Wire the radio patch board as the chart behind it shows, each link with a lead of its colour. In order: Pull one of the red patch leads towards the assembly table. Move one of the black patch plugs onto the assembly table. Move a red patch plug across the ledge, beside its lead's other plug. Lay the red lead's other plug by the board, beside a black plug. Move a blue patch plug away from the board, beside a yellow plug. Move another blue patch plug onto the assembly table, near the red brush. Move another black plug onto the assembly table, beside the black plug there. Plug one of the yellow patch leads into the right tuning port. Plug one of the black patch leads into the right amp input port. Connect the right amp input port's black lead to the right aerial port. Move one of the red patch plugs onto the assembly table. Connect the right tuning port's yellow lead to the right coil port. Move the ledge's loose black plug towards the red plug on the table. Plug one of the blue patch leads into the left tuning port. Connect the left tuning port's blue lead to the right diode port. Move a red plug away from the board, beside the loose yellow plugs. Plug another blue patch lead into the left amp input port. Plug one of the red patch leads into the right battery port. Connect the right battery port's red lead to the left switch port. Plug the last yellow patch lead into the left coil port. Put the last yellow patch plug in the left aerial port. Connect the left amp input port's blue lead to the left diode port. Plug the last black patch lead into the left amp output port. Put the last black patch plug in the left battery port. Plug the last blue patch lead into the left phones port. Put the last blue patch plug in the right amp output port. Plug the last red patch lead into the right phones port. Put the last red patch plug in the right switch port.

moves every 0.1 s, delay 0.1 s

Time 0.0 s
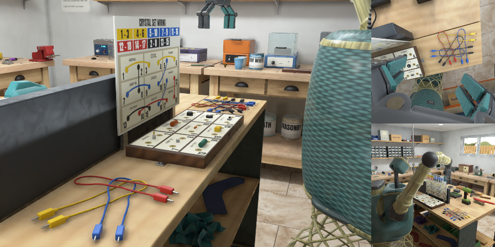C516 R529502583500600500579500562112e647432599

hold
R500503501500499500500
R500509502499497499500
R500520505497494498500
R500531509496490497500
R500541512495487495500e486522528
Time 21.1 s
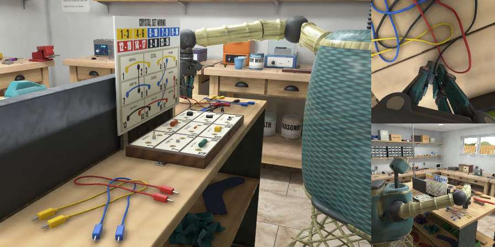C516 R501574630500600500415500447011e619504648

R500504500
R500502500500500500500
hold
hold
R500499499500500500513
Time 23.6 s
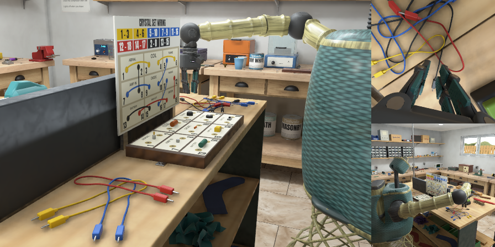C516 R507565628501600494404500472024e625499649

R521497490493529500500e526495506
R521497490494529500500e529495506
R521497490494529501500e531496506
R521497490493529502500
R522497490493530502500
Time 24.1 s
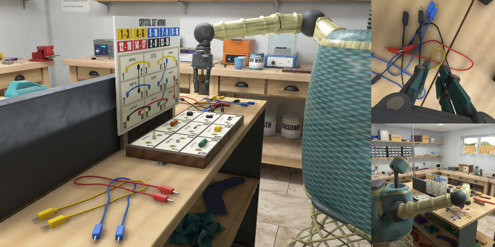C516 R519564622495598483403499526024e640496652

R521496490494530503500e537494503
R521496490495529504500
R521497491495529504500
R521497491495529504500
R521497490496529505500e536488495
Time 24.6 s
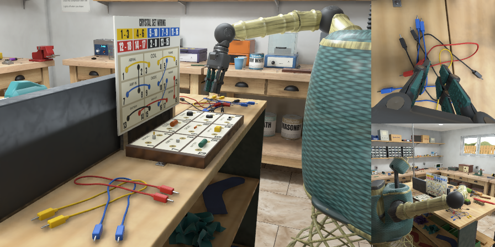C516 R530563617478596480432499573024e660492653

R521497491497529506500e536488494
R521498492497529506500e533485491
R520498491497529506500e528481488
R518501491499529506500e522479487
R516504493499529505500e515478486
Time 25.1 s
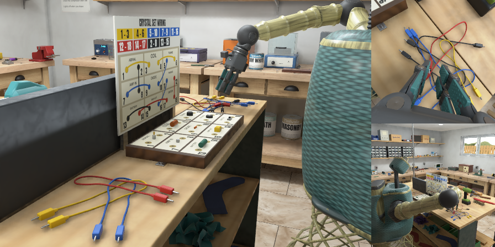C516 R542562613460591492480500598024e678483649

R513507495500526505500e507481488
R510508496500522504500
R506507497500515503500
R504505498501510502500
hold
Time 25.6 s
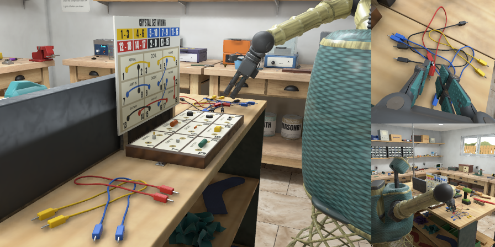C516 R548565610452587511522500598024e682475644

R500500500500502500500
hold
hold
R497503501500499500500
R494507502500498500500
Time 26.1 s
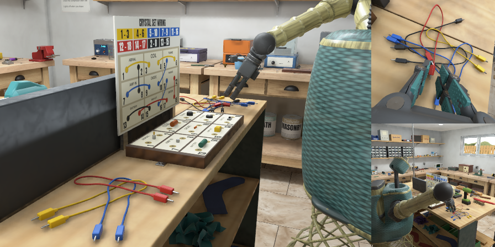C516 R549566610452586513527500596024e681473643

R491513503500497500500
R489516503
R491514502500499500500
R494509501500499500500
R498505500
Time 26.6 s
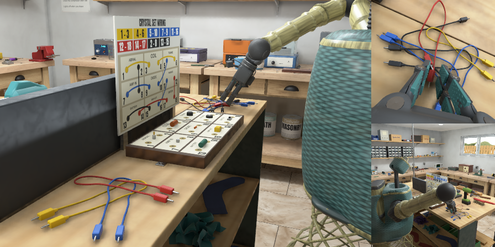C516 R544572612451587512524500597024e676476645

hold
hold
R499499500500500500476
hold
R500500500
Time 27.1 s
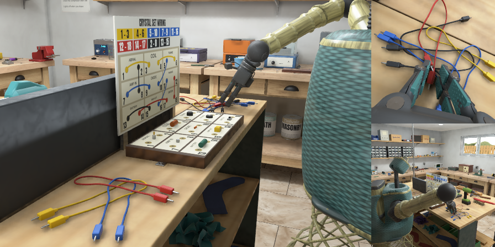C516 R544573612451587511523500597024e675476645

hold
hold
hold
R499497500
R499494500
R496491500500501500500e498497498
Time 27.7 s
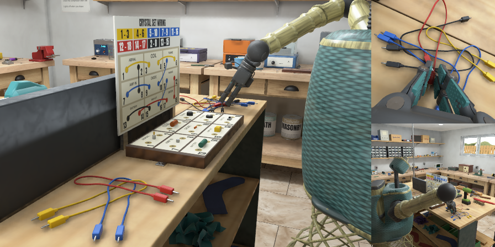C516 R543573612451587511523500597015e675476645

R492489501500503500500e494495497
R484489502501506500500e484492496
R478491502501509500500
R474495502500513500500
R472499502500515500500
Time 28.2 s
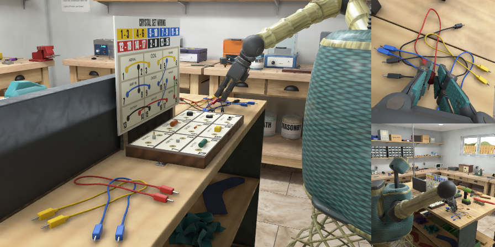C516 R537568613452587516531500595015e669472643

R472502501500517500500
R473504501501518500500e457491489
R477506500501516500500
R480508500500514501500
R485508500500511501500
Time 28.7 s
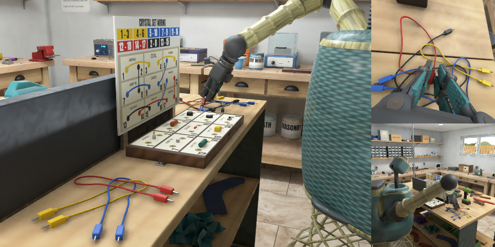C516 R523569613460587529558500581015e647467637

R490508500500507500500
R493506500500505500500
R496505500
R498503500500501500500
hold
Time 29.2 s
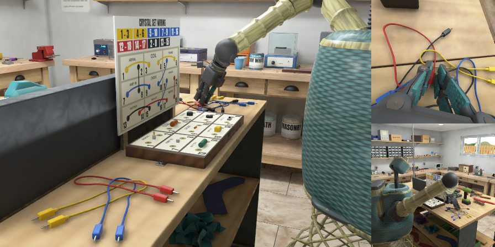C516 R518573613464587534569500573015e637467635

hold
R499501500500500500511
hold
hold
hold
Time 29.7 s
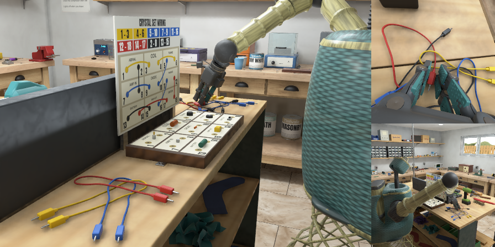C516 R518573613464587534569500572026e636467634

R501499499
R502496498
R504491496
R506485494e509494498
R507483493e510493498
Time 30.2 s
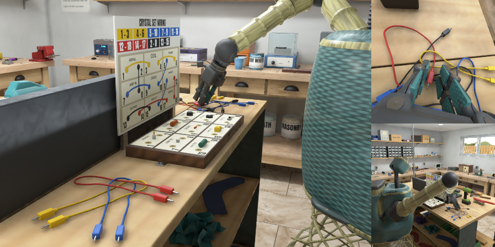C516 R519571613464587534569500573026e638465634

R505486494e508494498
R503492496
R501497498
hold
hold
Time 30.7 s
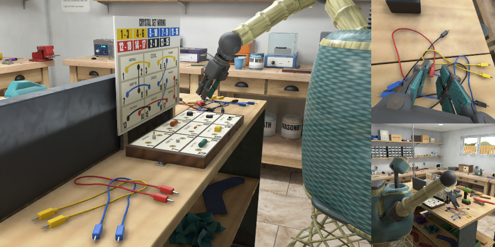C516 R521566610464587534569500573026e641463633

R498498500499502499500
R497496500498505498500
R494493500497510497500
R492492499495515495500
R490492498492519494500e479499493
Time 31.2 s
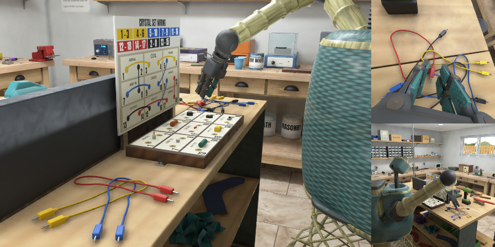C516 R519563610471589534576500565026e636461630

R490495498490521494495e478504496
R492499499491519495500e480505497
R494502499492516496500e484506498
R496504499494512498500e489505500
R497504500497508499500e493504501
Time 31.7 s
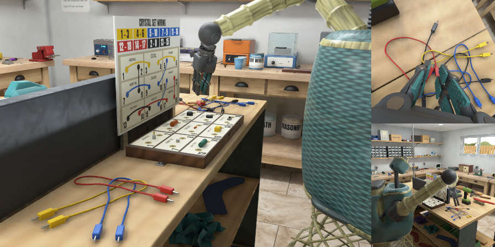C516 R515562610490596526593500536021e627463629

Re496502501
hold
R500500499500500500500
hold
R500501500
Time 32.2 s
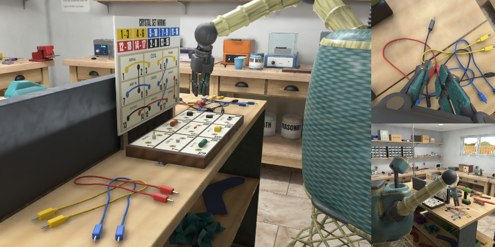C516 R515563609492596525595500531021e626464629

R501504501
R501508501
R500514502
R500518503
R500516503
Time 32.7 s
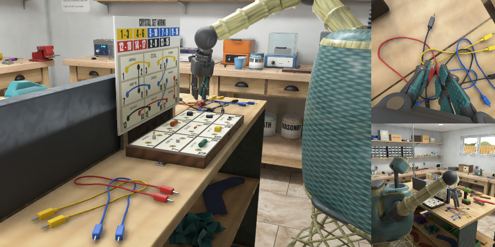C516 R515569610492597525595500531021e625466630

R499510503
R499504501
Re501504503
R500500500500500500479
hold
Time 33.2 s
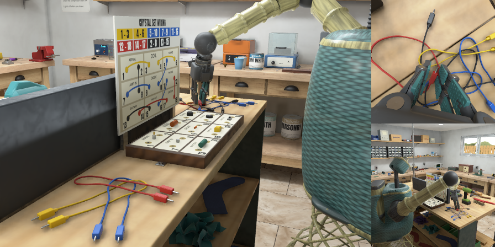C516 R515572611492596525595500531021e624468631

hold
R500500499
hold
hold
hold
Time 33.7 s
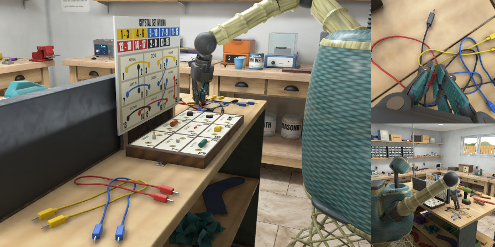C516 R515572611492597525595500531011e624468631

R500496499
R500492499
R501485497499502500500
R502480494499505500500
R503476488498511499500e502488491
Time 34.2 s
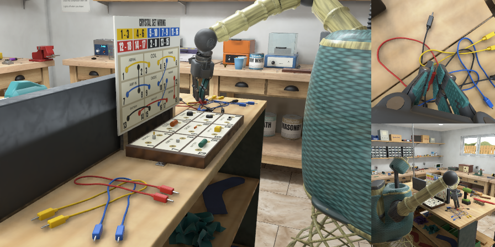C516 R515567610492597524596500529011e625466630

R504476482497518499500e499487488
R506477478496524499500e497484485
R507478475495527500500e498483483
R508480473495529500500e499483484
R508482473495529500500e500484484
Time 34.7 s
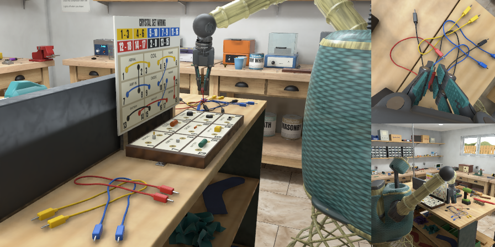C516 R519554598502598518599501484011e625456621

R508485473495529501500e502483484
R508487473495529502500e503484484
R508488475496526502500e505485485
R507490478497523502500e505487487
R505493484498517501500
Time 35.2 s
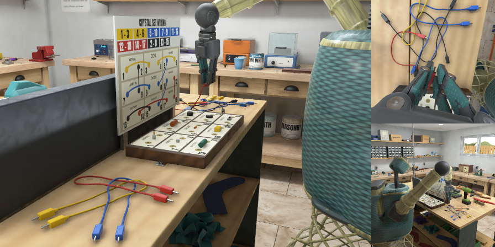C516 R523548586506599509581501442011e627449614

R503495490498511501500
R501498495
hold
hold
hold
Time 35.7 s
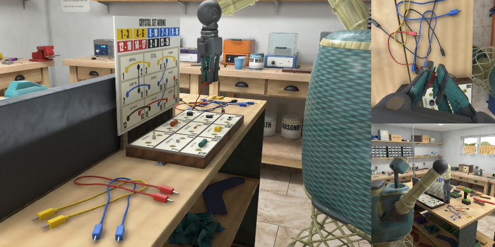C516 R524546582506600506572500431011e628445610

R503503498500502500500
R506507496501505499500
R512512492501509499500e499485479
R516518488501513499500e498474462
R521522485501515499500e496470452
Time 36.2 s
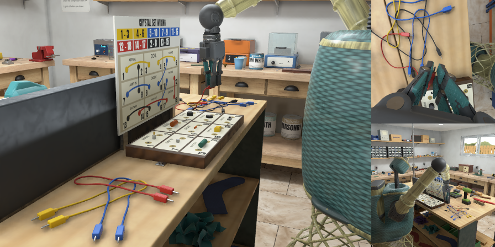C516 R529552579508599506563500422011e628439602

R523526485501515499500e493474451
R523527487501513499500e492481458
R522527488500511499500e491485462
R519526490500508499500e489489467
R515525492500505500500e487492469
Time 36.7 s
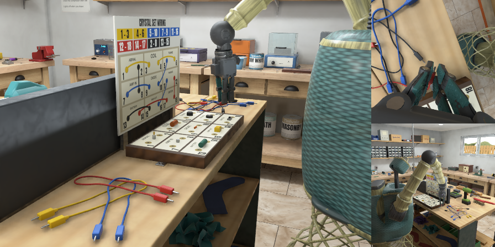C516 R540565573511599505545500411011e625430583

R511522495500503500500e487496478
R507517497500502500500e488498482
R503511498e490499485
R501507499e493500487
Re496500493
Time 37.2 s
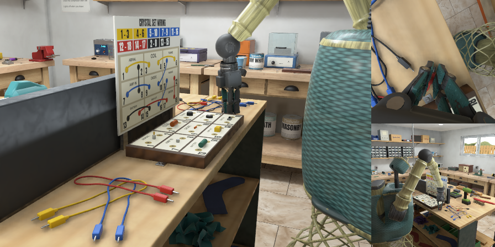C516 R544574571511599505541500409011e618428570

hold
hold
R500502500
R500502500500500499513
hold
